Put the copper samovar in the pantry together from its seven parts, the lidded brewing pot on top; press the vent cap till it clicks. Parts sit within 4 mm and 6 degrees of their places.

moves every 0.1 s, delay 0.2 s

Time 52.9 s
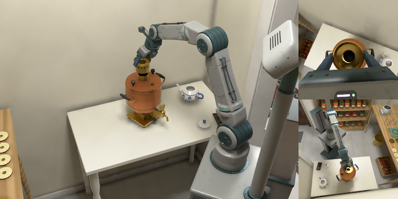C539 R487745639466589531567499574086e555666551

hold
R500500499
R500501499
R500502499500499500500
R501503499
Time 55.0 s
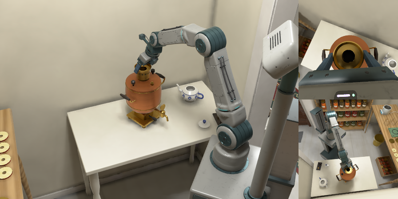C539 R488754638466589530566500575086e553667553

R500505500
R501505500
R500505500
R500500500
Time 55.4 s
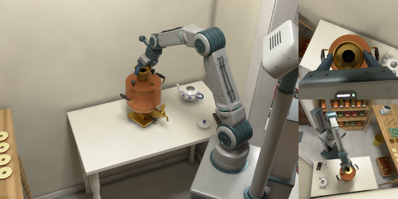C539 R488756638466589531566500575086e553668554

hold
hold
hold
hold
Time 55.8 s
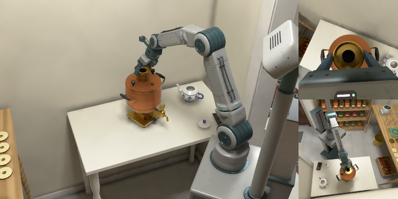C539 R488756638466589530566500575086e553668554

hold
R500500500500500500523
hold
hold
hold
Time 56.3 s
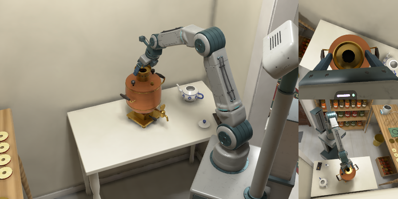C539 R488756638466589530566500575109e553668554

R501499499
R502495498
R505489496
R509480493
R515473492
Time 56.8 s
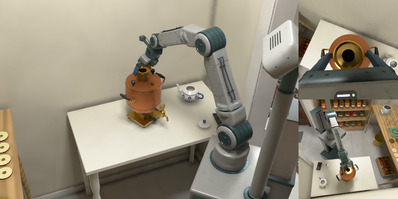C539 R489754637466589531566500575109e554667552

R524473495500500499500
R533480500499499498500
R541492507498498497500
R547504512497498496500
